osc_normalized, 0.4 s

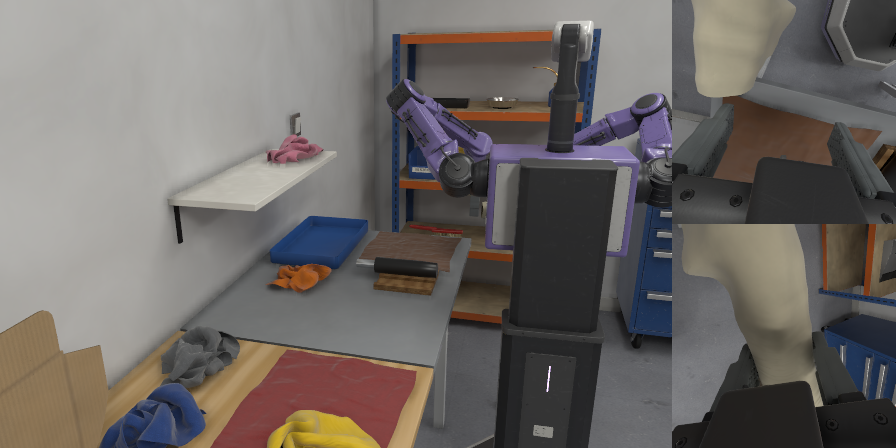R 484 23 135, 50 1 -87, 87 0 50, 52. L 429 206 152, 0 0 -100, -100 -1 0, 94. Base. Camera -1466 174 732, 91 25 -32, 25 -97 -3

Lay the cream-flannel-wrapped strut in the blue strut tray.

[0.000, 0.000, 0.000, 0.000, 0.000, 0.000, 0.08, 0.000, 0.000, 0.000, 0.000, 0.000, 0.000, -1.00, 0.076, 0.000, 0.000]
